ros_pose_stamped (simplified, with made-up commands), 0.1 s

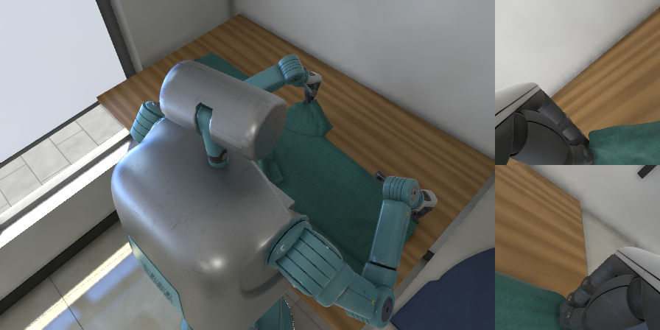R 517 -280 861, 0 -1 -100, 88 -47 0, 0, tips 16 40 125, 22 48 125, 5 50 126. L 623 213 920, 1 0 -100, -99 -12 -1, 0, tips 13 -38 125, 17 -51 125, 3 -49 126. Base. Camera -182 -389 1888, 38 46 -80, 72 -69 -6
right_pose: {position: {x: 0.5171, y: -0.2795, z: 0.8615}, orientation: {x: 0.857, y: 0.515, z: -0.002, w: 0.002}}
right_gripper: {position: 0.0000}
right_thumb: {thumb_x: 0.0164, thumb_y: 0.0398, thumb_z: 0.1254}
right_index: {index_x: 0.0223, index_y: 0.0476, index_z: 0.1248}
right_middle: {middle_x: 0.0051, middle_y: 0.0496, middle_z: 0.1265}
left_pose: {position: {x: 0.6235, y: 0.2135, z: 0.9199}, orientation: {x: -0.750, y: 0.662, z: -0.001, w: 0.003}}
left_gripper: {position: 0.0000}
left_thumb: {thumb_x: 0.0126, thumb_y: -0.0383, thumb_z: 0.1253}
left_index: {index_x: 0.0171, index_y: -0.0506, index_z: 0.1254}
left_middle: {middle_x: 0.0030, middle_y: -0.0494, middle_z: 0.1257}
base: {forward: 0.0000, left: 0.0000, turn_left: 0.000}

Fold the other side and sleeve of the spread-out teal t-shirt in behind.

right_pose: {position: {x: 0.5110, y: -0.2808, z: 0.8685}, orientation: {x: 0.832, y: 0.554, z: -0.002, w: 0.002}}
right_thumb: {thumb_x: 0.0172, thumb_y: 0.0595, thumb_z: 0.1179}
right_index: {index_x: 0.0202, index_y: 0.0388, index_z: 0.1211}
right_middle: {middle_x: 0.0051, middle_y: 0.0416, middle_z: 0.1224}
left_pose: {position: {x: 0.6013, y: 0.2144, z: 0.9447}, orientation: {x: -0.743, y: 0.670, z: 0.000, w: 0.000}}
left_thumb: {thumb_x: 0.0168, thumb_y: -0.0588, thumb_z: 0.1179}
left_index: {index_x: 0.0191, index_y: -0.0366, index_z: 0.1201}
left_middle: {middle_x: 0.0042, middle_y: -0.0437, middle_z: 0.1227}
base: {forward: 0.0001, left: 0.0000, turn_left: 0.000}
